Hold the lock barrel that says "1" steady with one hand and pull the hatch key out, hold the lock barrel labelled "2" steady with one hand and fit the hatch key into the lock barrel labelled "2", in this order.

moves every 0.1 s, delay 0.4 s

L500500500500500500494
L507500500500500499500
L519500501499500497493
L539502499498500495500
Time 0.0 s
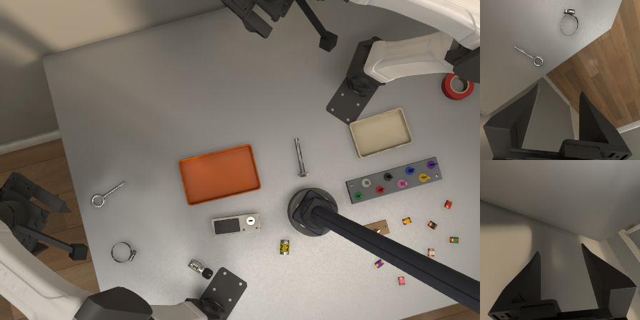C587 R506707330455588515447487416075 L414718230501600500445501416075

L558504498498500493493
L572506494498500492500
L576509489497500491494
L576511483496499491500
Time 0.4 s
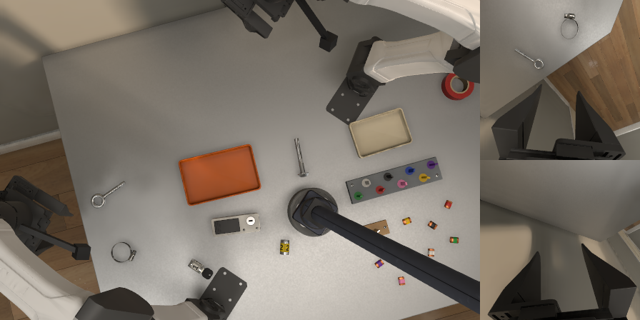C587 R506707330455588515447487416075 L415719230503600499445501416062

L574513478494499491494
L572514473494499492500
L570515468493499492500
L564518464493499493500
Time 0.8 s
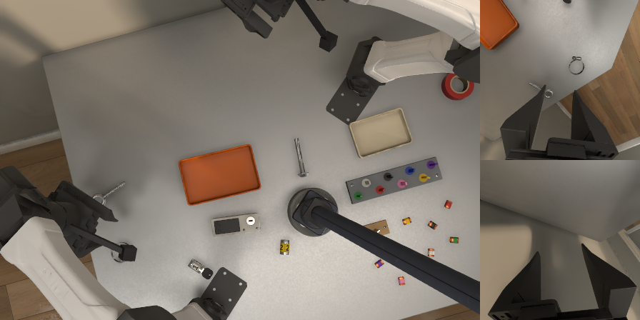C587 R506707330455588515447487416075 L440722228513599495445503417049

L557522462493500494500
L544524468495500495500
L529524479497500497500
L515519490
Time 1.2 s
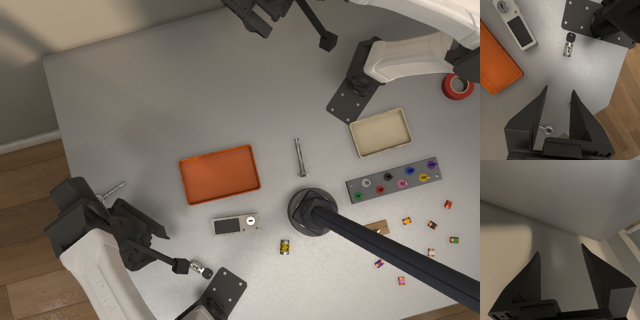C587 R506707330455588515447487416075 L462726221522597489446503416043

L507512496
L503505498500499500500
hold
L502501500500500500497
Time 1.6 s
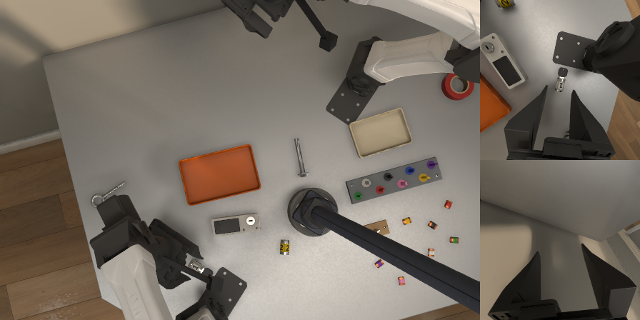C587 R506707330455588515447487416075 L478733210529594482446500416043

L503505499
L503510497500501499500
L503517496
L503524496500502499500
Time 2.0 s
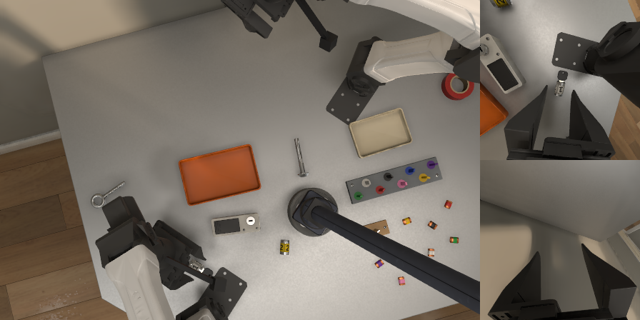C587 R506707330455588515447487416075 L479736209529594481446499416043

L503525497
L502520497
L501513498
hold
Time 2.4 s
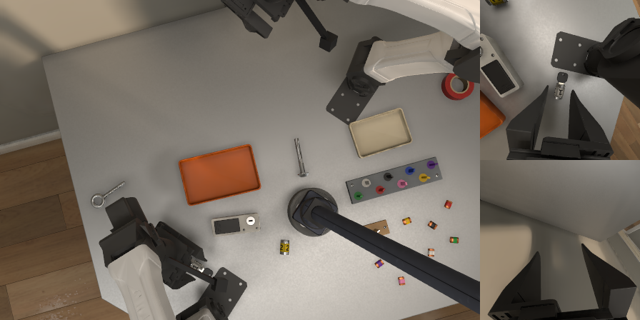C587 R506707330455588515447487416075 L479738208529594481446500416040

hold
L501502499500501500489
hold
L501502498499501499466
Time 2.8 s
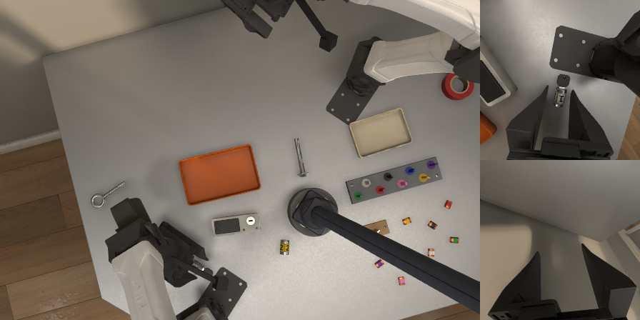C587 R506707330455588515447487416075 L480745208529594481445500416040

hold
hold
hold
R491503493503495502495 L501494497
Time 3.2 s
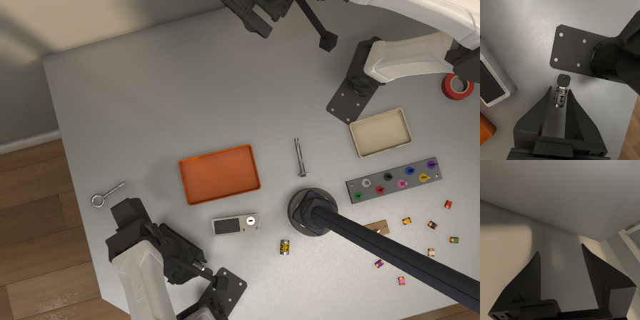C587 R506707330455588515447487416075 L480746208528594481445500417019

R481505484507489504490 L501486498499500499500
R468509469511481508500 L503475502500496497500
R460510456514476511494 L505468511502491495500
R458508444515473514500 L510470522502482490500
R462504437514473515495 L515476530501474485500
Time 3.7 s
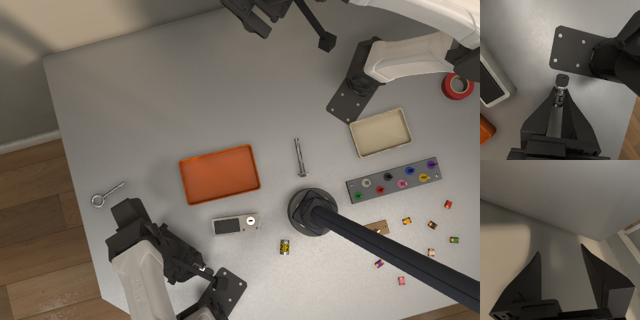C587 R506707330455588515448487415073 L480745208529594481445500417018

R470503430512474516500 L519472544502465478500
R478503425510475516495 L522467558505459473500
R486503423507477516500 L521461566507456470500
R493500422505478516495 L515459563505457470500
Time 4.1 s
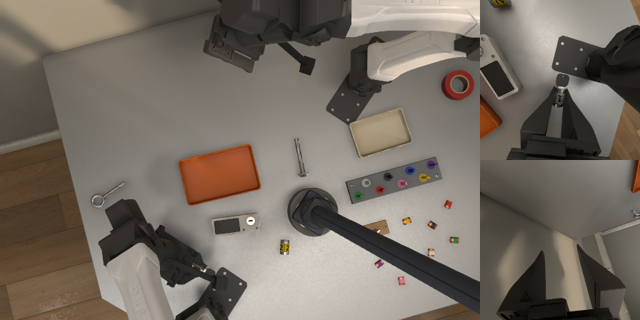C587 R492709314439578512477497403054 L481739208534592480452499412018

R502499423504478516500 L505467549499463471500
R510500424502479516500 L498473541496467472500
R519502426500480515500 L493478535497473477500
R524503429499481514500 L492483527498479483500
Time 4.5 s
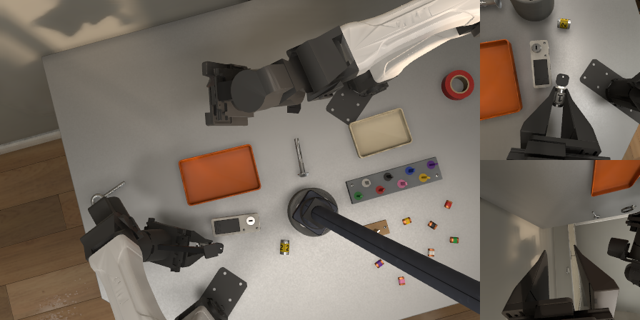C587 R484709288422563498506505400044 L485732224558582502491509401018

R524506437499483511500 L494488517499487489500
R518509449499487509497
R508511466499492506497
R498511481
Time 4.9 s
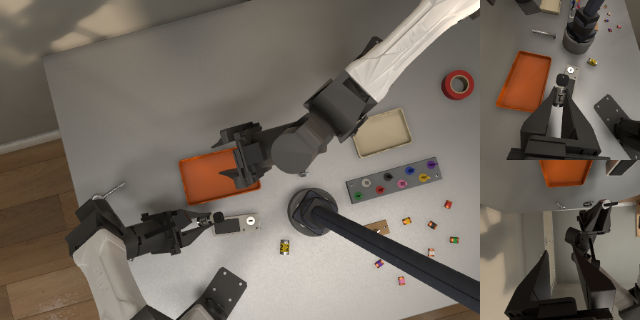C587 R487707265415548480527508404044 L485725235573564522526504403018

R495509491500498502500
hold
R500506499501499500500
hold
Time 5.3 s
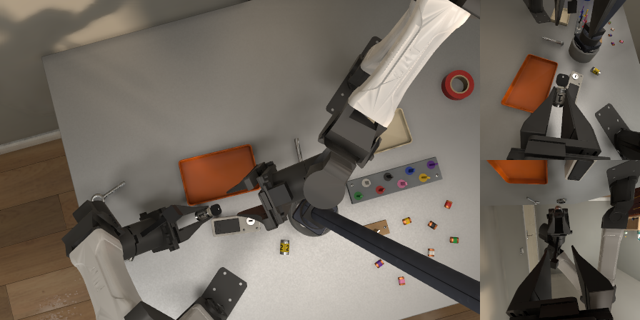C587 R494709246415537464542509410041 L484723239576559529535501406018

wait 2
R497510500500501500500 L497494503501498498500
R494516500499502500497 L497492503502498498500
R490522500498503501500 L497487502504497498500
R487524500496503501500 L498483500506497498500
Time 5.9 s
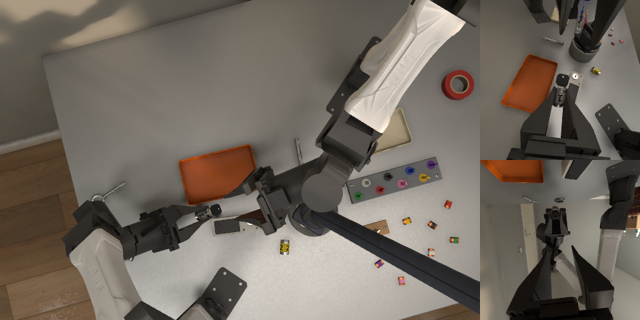C587 R493710244414536463543509410041 L484723239576559529535501406018

R485521497 L498482500
R484516495497501501500 L499484501505498499500
R486512494 L499488502
R489511495500499500497
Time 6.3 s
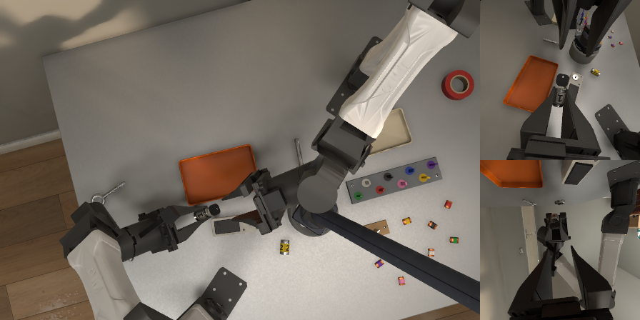C587 R491713244414535464542508409038 L484722239576558530536501407018

R493508497501499500497 L499493502503499500500
R496504498
hold
hold
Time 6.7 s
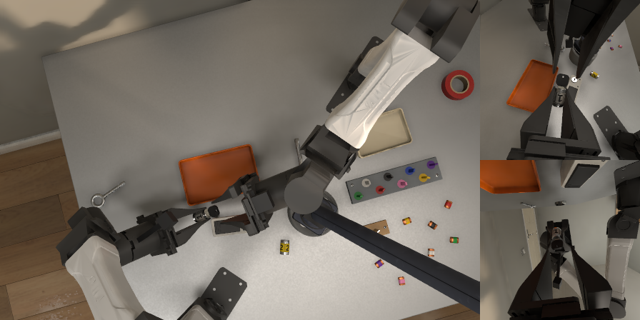C587 R486719241413532464540505408038 L483718238576556534538504408018

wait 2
R495501499499501500497
R492503500498502500494
R492502500497502500500
hold
R496498498498501501500
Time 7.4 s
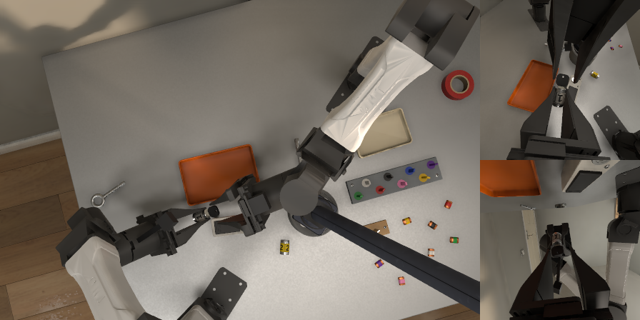C587 R485720241413533464540506409035 L483718238576556534538505408018

R498499499
hold
R498499500499501500471
hold
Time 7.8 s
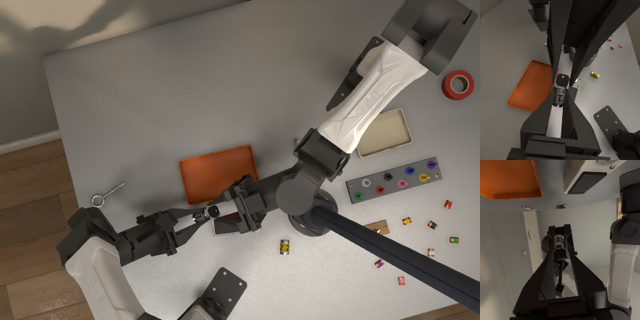C587 R484721242412533465539505408029 L483718238576556534538505408018

hold
hold
R498499499
hold
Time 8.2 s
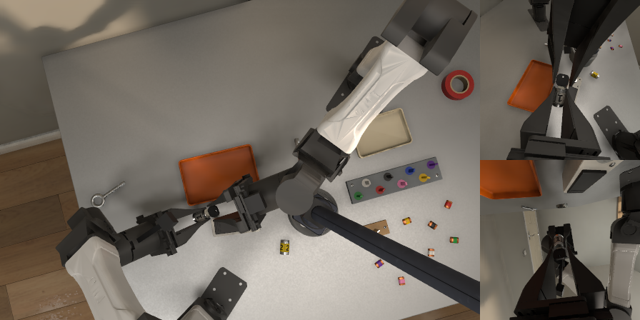C587 R483721241412532465538504408020 L483718238576556534538505408018

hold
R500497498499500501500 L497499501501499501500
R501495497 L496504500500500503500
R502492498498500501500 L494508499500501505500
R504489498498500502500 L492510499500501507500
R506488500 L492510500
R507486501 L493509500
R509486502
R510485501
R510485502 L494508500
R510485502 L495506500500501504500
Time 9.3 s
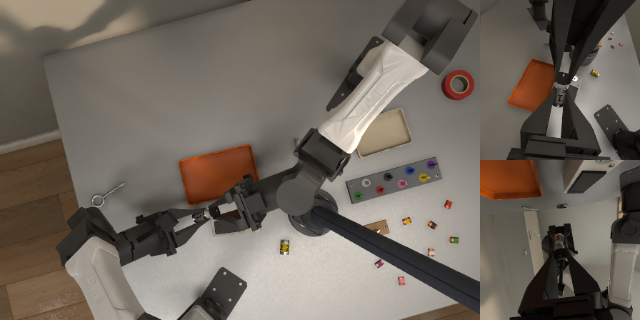C587 R484721241412532465538504408020 L483718238575557534537506407018

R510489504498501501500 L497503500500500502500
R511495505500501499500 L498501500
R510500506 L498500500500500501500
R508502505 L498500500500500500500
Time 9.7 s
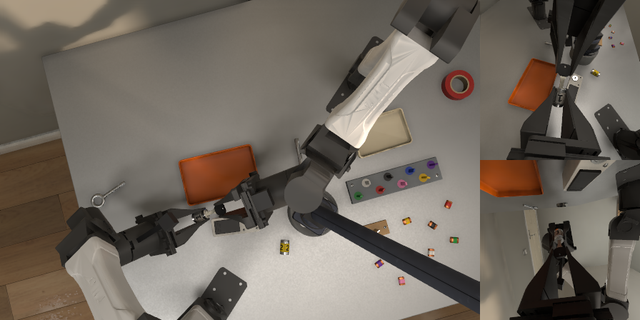C587 R487718242412532465539504408021 L483719238574558533537506407018

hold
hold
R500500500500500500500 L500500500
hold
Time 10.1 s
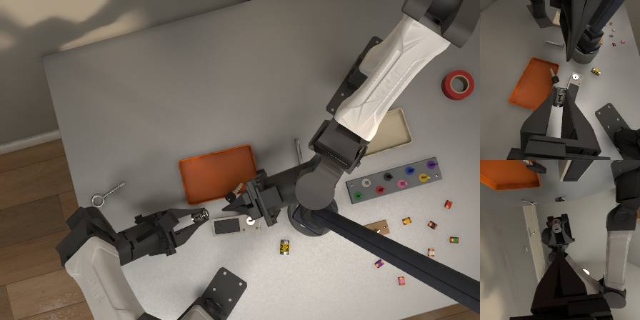C587 R490715243412530464538503408000 L483719238574558533537506407018

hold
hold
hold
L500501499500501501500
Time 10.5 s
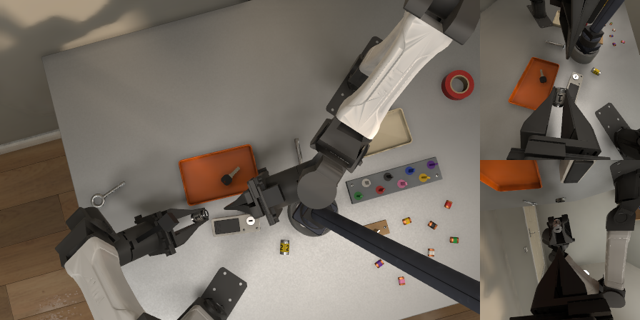C587 R490715244412531464538503408000 L483719238574558533537507407018

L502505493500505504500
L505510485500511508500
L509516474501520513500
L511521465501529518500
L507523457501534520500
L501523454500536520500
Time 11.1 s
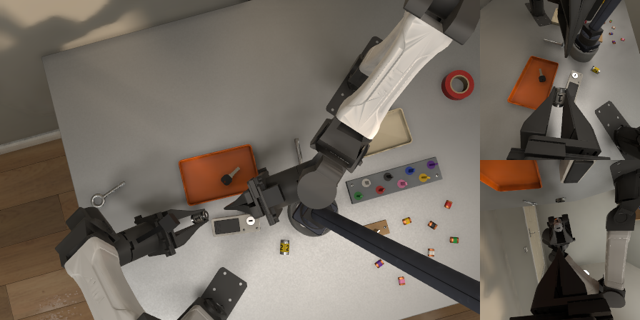C587 R490715244412531464538503408000 L483720237574560531534507406018

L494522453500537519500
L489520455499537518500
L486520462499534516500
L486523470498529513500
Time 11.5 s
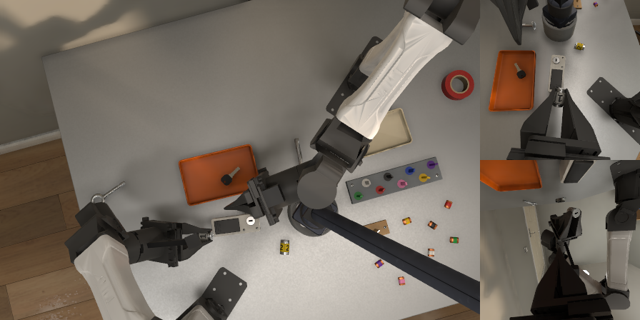C587 R490715244412531464538503408000 L485727225566575508499511401018

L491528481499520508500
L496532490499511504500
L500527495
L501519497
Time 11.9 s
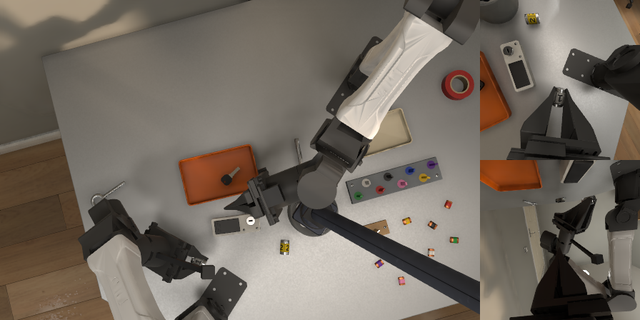C587 R490715244412531464538503408000 L482735211547586483457505410018

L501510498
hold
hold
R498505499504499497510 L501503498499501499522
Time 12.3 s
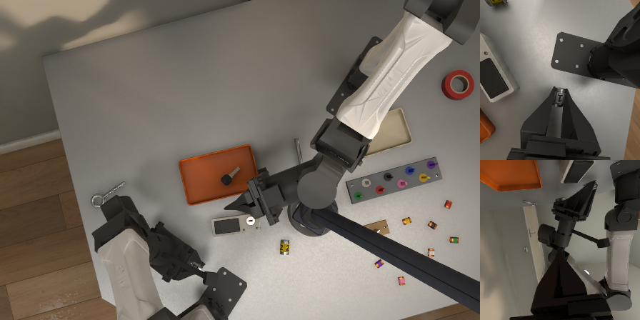C587 R490715244412531464538503408000 L480744208540589477446502416018

R495511498509497493513 L501502498
R491520497517495486500 L501497498
R487527498522494481507 L500489498500501500500
R488532502525493476500 L494477498500500501500
R492534507525492473506 L484467500502498503500
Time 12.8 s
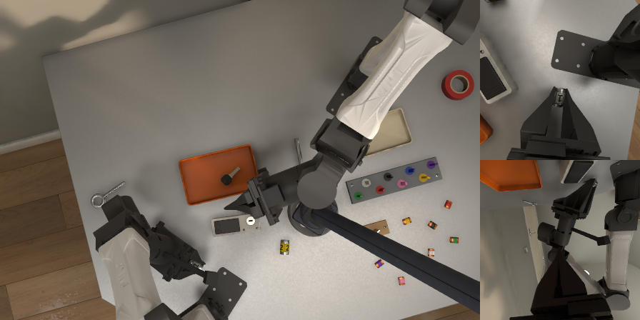C587 R490715244412531465538503408000 L480745208540589477446502416020

R497531512523492470500 L469467500504495506500
R501527515521492468506 L458472496505492508504
R505521516519493466500 L459480492504492507500
R508515517517493465500 L468485491502494506500
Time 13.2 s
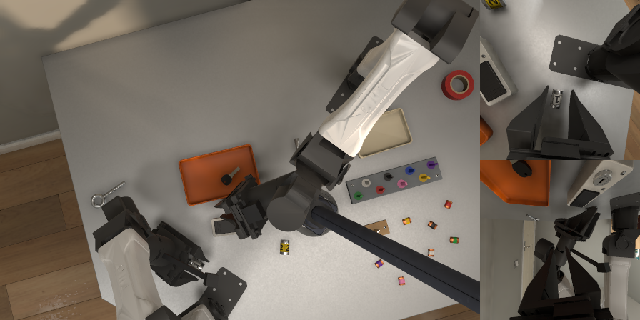C587 R487723243422555469546517413020 L480742207541588476446502416040

R512511518514494464500 L481490493
R515509518512496465500
R514508516509498470500
R511507512507499477500 L498497500501500501500
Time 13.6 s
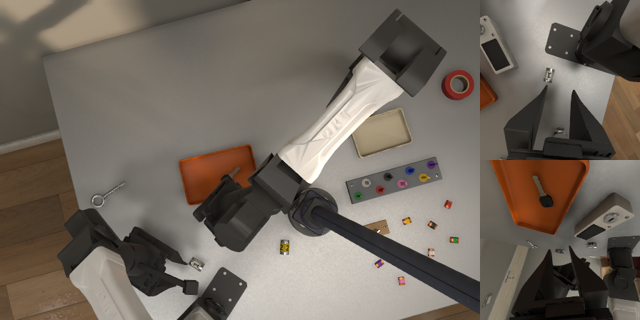C587 R487733248450585483561520423032 L468733207536592483453502412044

R506505507504500486500
R502503503
hold
hold
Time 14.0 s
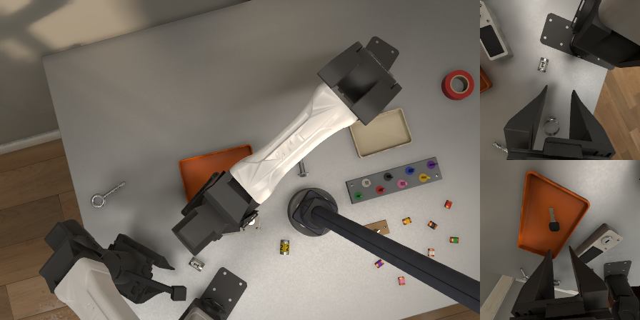C587 R491736254488599497570506429032 L464731205534593484456501410044

R499506503500503497500
R500510507500506495500
R501516509501508494500
R503519510501508493497
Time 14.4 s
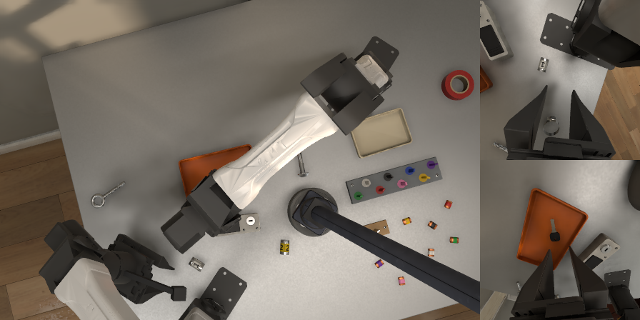C587 R493737256499600501570501429032 L464731205534593484456501410044

R504520508
R503518506501503496500
R502513503
R502509501
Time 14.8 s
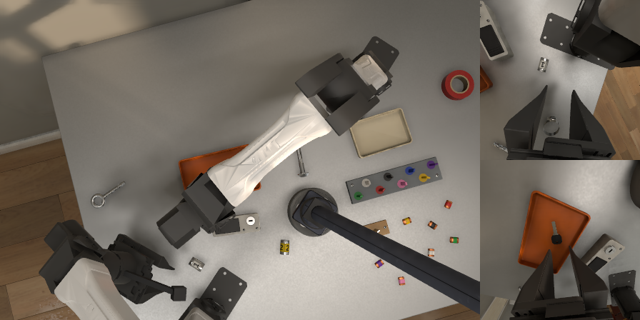C587 R493738257501600501568499426032 L464731205534593484456501410044

hold
hold
R501508501501501498500
R500511500501500498500
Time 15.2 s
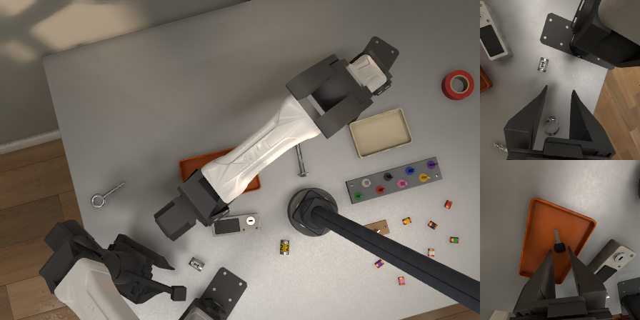C587 R493743259506600501564498423029 L464731205534593484456501410044

R499512500501499498500
R498511499
R497509499
R497508499500499500500
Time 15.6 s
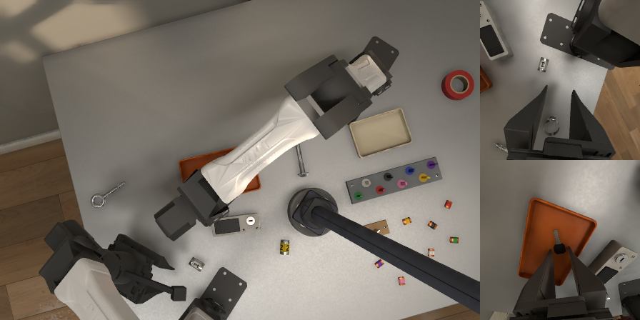C587 R494744259506600502564498423029 L464731205534593484456501410044

hold
hold
R497508499500500500495
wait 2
R497508498500499500495
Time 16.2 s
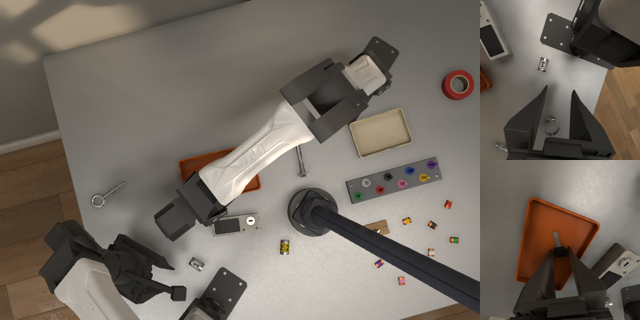C587 R494746259507600503565497424029 L464731205534593484456501410044

hold
R496508499500500500495
hold
hold
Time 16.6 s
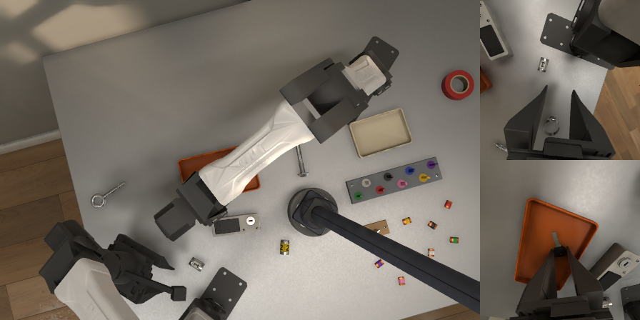C587 R494746259507600502565497424021 L464731205534593484456501410044

hold
R497508499
R497506499
R497502499
R497495499
R497487499
R497479499
R498474499
R499473500
R499476500
R498481499
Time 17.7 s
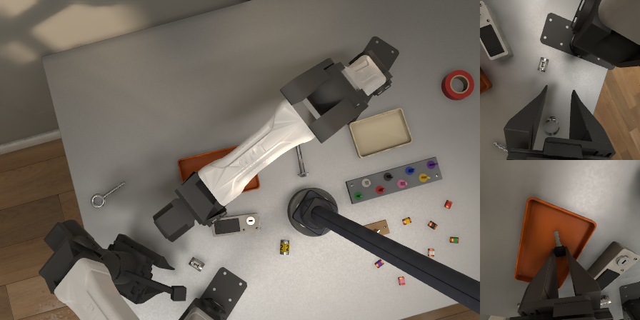C587 R493744259508600502565497424020 L464731205534593484456501410044

R497486500
hold
hold
hold
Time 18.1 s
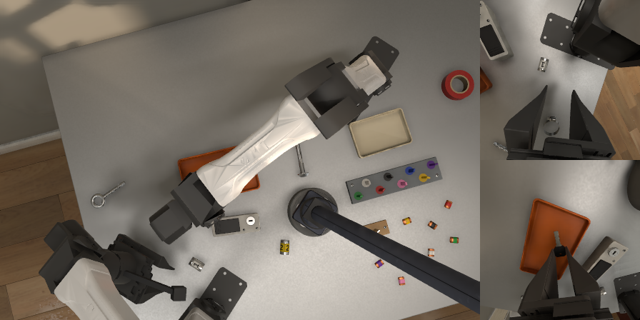C587 R494738259509600503565497424020 L464731205534593484456501410044

R498488498497498506500
R499483498495497511500 L499498501501501501500
R503476501492496518500 L502499506502505504500
R509473503490494523500 L508500514505511508497
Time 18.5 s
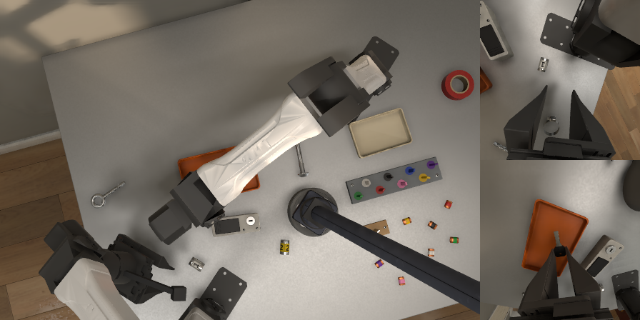C587 R494736259509600503565497424020 L464731205534593484456501410044

R514473504488493527500 L519501527509519513500
R516474505487492529500 L531504536513526516500
R517477509487493529500 L545505537516530515500
R518480512487494529500 L555505534518531512500
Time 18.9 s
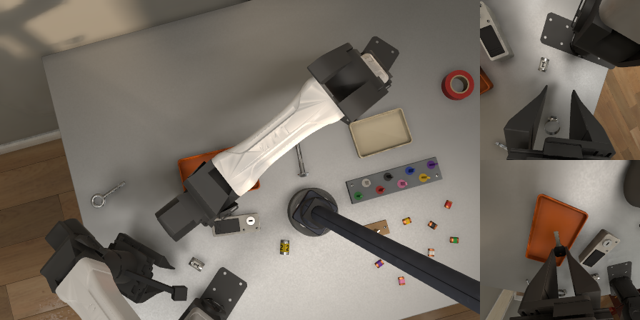C587 R494731259495600496567500426020 L464731206532594484453501412044

R518484514487495529500 L564504523519530508500
R518487513487496528500 L569504511519530504500
R515492511489497523500 L570507498519531500500
R511496509492499517500 L568510491519531498500
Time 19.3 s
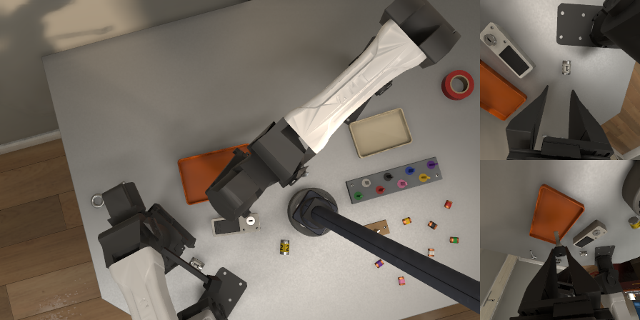C587 R498723260468593480571510430020 L473732217513599492432503427041

R506500507496500510500 L566509486519530496500
L562506485519529495500
L551502486516523494500
L537500488512517494500
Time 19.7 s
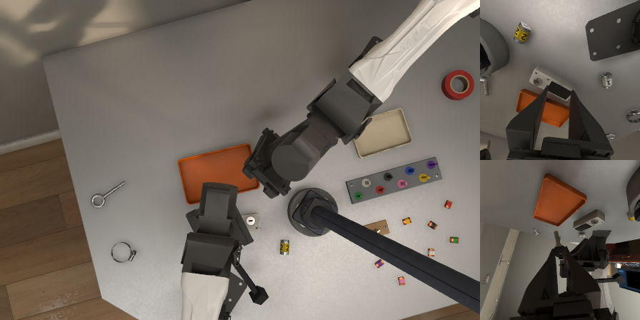C587 R503718263443573463570520431020 L496733224508599512410512459041

L521500492507509496500
hold
hold
hold
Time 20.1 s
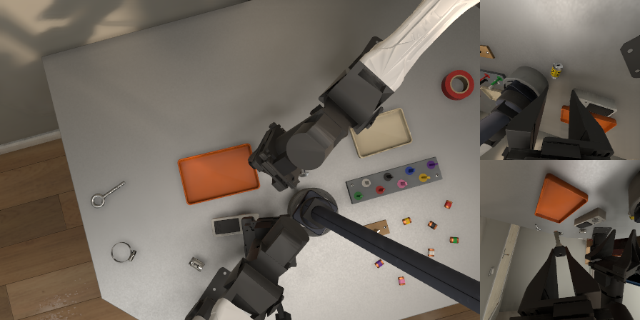C587 R505718265438568461568522430020 L519735220522593530403524498041

L500508499501501502494
L500516499501503503492
L501526498500504504500
L501532497500504505500
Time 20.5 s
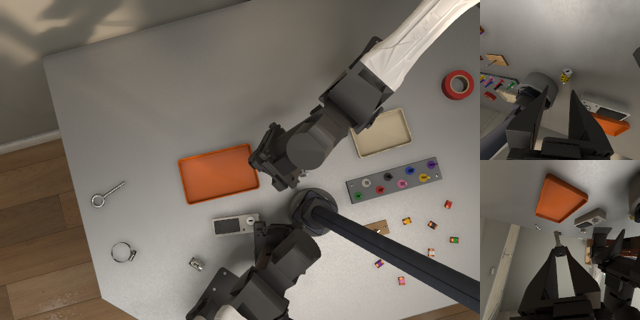C587 R505718265438568461568522430020 L523735218526591532404526505041

L501529497
L500521498
L499512499
L499507499
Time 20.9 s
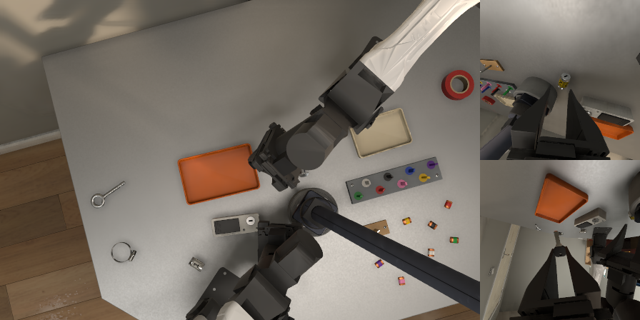C587 R505718265438568461568522430020 L523738218525591532403524507033

hold
L499505499500500501497
hold
L499505499500500500469
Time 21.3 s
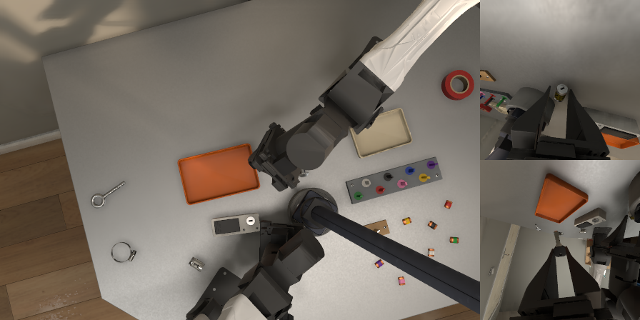C587 R505718265438568461568522430020 L523745217523592532403521510033

hold
hold
hold
hold
hold
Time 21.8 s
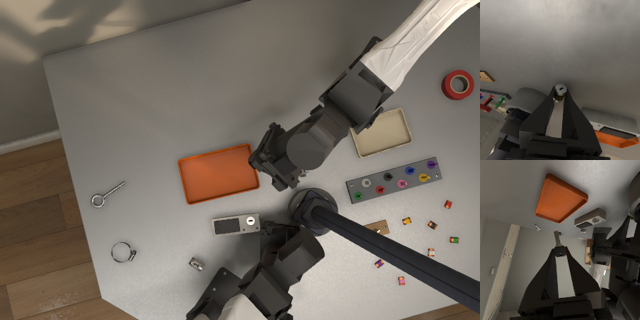C587 R505718265438568461568522430020 L523746217523592532403521510020

L500496499
L501487500499500500500
L500475502497497498500
L503463508495494494500
L502460518491486488500
L499462526487479483500
L494465533485474479500
